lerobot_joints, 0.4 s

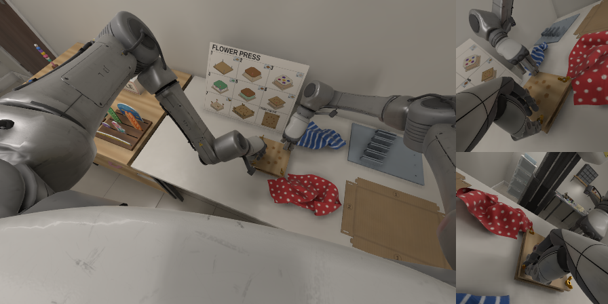R joints 65 36 -97 54 -55 78 44, 557 -169 53, 0 0 -100, -90 44 0, 0, tips 18 47 133, 27 57 136, 8 58 135, -11 47 60. L joints 79 28 -128 115 0 -53 118, 458 -26 69, -1 -1 -100, -79 61 0, 19, tips 16 -33 134, 26 -68 136, 7 -68 136, -11 -44 71. Torso joints 856. Base. Camera 120 12 735, 46 9 -88, 19 -98 0
{"right_j1.pos": 64.5, "right_j2.pos": 35.7, "right_j3.pos": -97.2, "right_j4.pos": 54.2, "right_j5.pos": -54.6, "right_j6.pos": 77.6, "right_j7.pos": 43.9, "right_grip.pos": 0, "right_thumb_x.pos": 18.1, "right_thumb_y.pos": 47.4, "right_thumb_z.pos": 133.1, "right_index_x.pos": 26.7, "right_index_y.pos": 56.7, "right_index_z.pos": 136.1, "right_middle_x.pos": 7.6, "right_middle_y.pos": 58.1, "right_middle_z.pos": 135.1, "right_ring_x.pos": -11.5, "right_ring_y.pos": 47.0, "right_ring_z.pos": 60.0, "left_j1.pos": 78.9, "left_j2.pos": 27.9, "left_j3.pos": -128.0, "left_j4.pos": 115.0, "left_j5.pos": 0.3, "left_j6.pos": -52.9, "left_j7.pos": 118.2, "left_grip.pos": 19, "left_thumb_x.pos": 15.6, "left_thumb_y.pos": -32.9, "left_thumb_z.pos": 134.5, "left_index_x.pos": 25.8, "left_index_y.pos": -68.4, "left_index_z.pos": 135.7, "left_middle_x.pos": 6.5, "left_middle_y.pos": -68.1, "left_middle_z.pos": 135.6, "left_ring_x.pos": -10.8, "left_ring_y.pos": -43.9, "left_ring_z.pos": 71.1, "t1.pos": 855.5, "forward.pos": 0.0, "left.pos": 0.0, "turn_left.pos": 0.0}

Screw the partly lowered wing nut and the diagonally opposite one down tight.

{"right_j1.pos": 64.4, "right_j2.pos": 35.5, "right_j3.pos": -97.2, "right_j4.pos": 53.7, "right_j5.pos": -54.5, "right_j6.pos": 77.8, "right_j7.pos": 43.5, "right_grip.pos": 0, "right_thumb_x.pos": 22.1, "right_thumb_y.pos": 76.4, "right_thumb_z.pos": 117.1, "right_index_x.pos": 22.1, "right_index_y.pos": 42.0, "right_index_z.pos": 130.2, "right_middle_x.pos": 5.5, "right_middle_y.pos": 45.8, "right_middle_z.pos": 127.9, "right_ring_x.pos": -11.5, "right_ring_y.pos": 47.0, "right_ring_z.pos": 60.0, "left_j1.pos": 76.1, "left_j2.pos": 26.9, "left_j3.pos": -125.4, "left_j4.pos": 116.2, "left_j5.pos": 4.2, "left_j6.pos": -61.8, "left_j7.pos": 119.4, "left_grip.pos": 18, "left_thumb_x.pos": 15.9, "left_thumb_y.pos": -32.9, "left_thumb_z.pos": 134.5, "left_index_x.pos": 25.8, "left_index_y.pos": -69.1, "left_index_z.pos": 135.8, "left_middle_x.pos": 5.8, "left_middle_y.pos": -67.7, "left_middle_z.pos": 134.8, "left_ring_x.pos": -10.8, "left_ring_y.pos": -43.9, "left_ring_z.pos": 71.2, "t1.pos": 855.4, "forward.pos": 0.0, "left.pos": 0.0, "turn_left.pos": 0.0}
